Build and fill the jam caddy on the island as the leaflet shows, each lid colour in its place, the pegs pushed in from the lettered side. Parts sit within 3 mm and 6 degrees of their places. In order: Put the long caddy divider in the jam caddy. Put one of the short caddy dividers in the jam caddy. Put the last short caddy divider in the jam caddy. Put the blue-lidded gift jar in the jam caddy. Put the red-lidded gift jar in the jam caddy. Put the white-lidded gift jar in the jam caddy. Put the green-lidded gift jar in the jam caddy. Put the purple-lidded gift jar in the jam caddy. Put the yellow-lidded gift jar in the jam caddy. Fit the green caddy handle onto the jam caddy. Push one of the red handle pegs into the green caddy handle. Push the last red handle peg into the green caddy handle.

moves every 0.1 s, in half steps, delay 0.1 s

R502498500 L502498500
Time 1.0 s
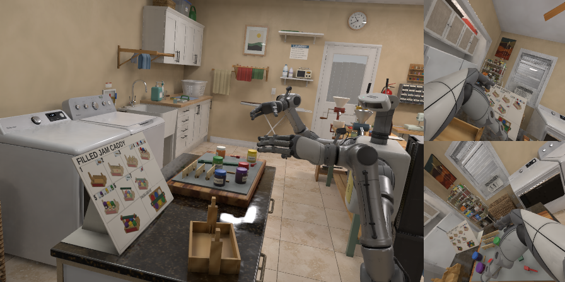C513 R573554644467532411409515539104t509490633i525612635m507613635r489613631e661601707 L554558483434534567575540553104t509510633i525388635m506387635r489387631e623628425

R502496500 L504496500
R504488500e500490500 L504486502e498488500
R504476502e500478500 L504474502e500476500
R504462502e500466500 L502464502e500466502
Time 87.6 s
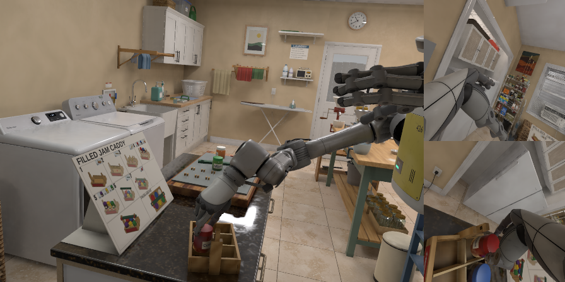C513 R506610444474594521437500423026t514522634i516578635m507549567r489546560e584574525 L556509367425534556566540564104t509510633i525388635m506387635r489387631e633578319

R504544504t500543484
R504540502t500543484
R504528500t500543484
R504514502t500543484
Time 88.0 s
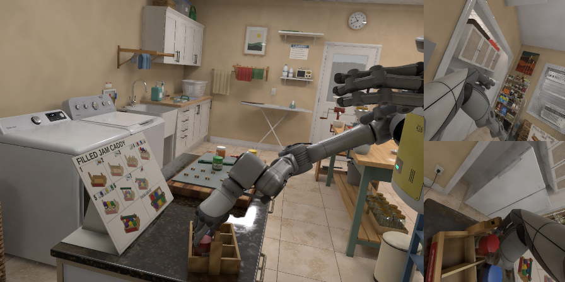C513 R506618444475595521437500423026t514522634i516578635m507549567r489546560e586578524 L556509367425534556566540564104t509510633i525388635m506387635r489387631e633578319

Rt500543484
Rt500543484
Rt500543484
Rt499543484
Rt499543484
Rt499543484
R504496504t499543484
Rt499543484
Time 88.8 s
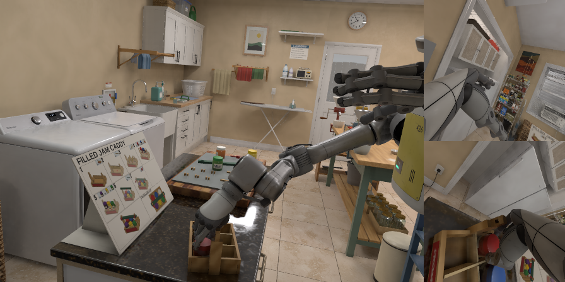C513 R506619444475595521437500423026t514522634i516578635m507549567r489546560e586579524 L556509367425534556566540564104t509510633i525388635m506387635r489387631e633578319

Rt499543483i508450476
Rt499543483
Rt499543483
R502498502t498523494i502473492
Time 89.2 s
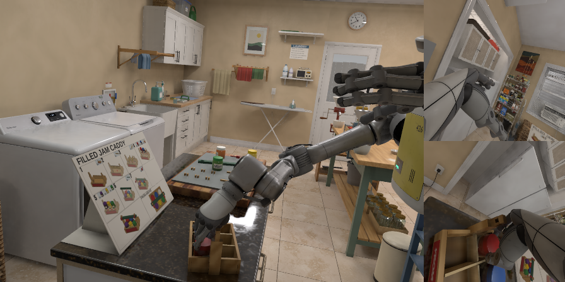C513 R506619444475595521437500423026t514522633i518578635m507549567r489546560e586579524 L556509367425534556566540564104t509510633i525388635m506387635r489387631e633578319

R502500502t500499500i498500500
Ri499501500
Ri500502500
Rt500501500
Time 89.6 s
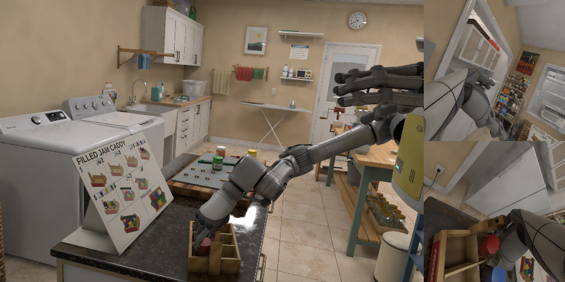C513 R506619444475595520437500423030t513519634i516580636m507549567r489546560e586579524 L556509367425534556566540564104t509510633i525388635m506387635r489387631e633578319

Rt500500499i500501500
Rt499496500i500504500m500500501r500500501
Rt499493500i500509500m500499506r500498505
Rt499492501i500510500r500497507
Rt499496500i500505500m500500506r500497507
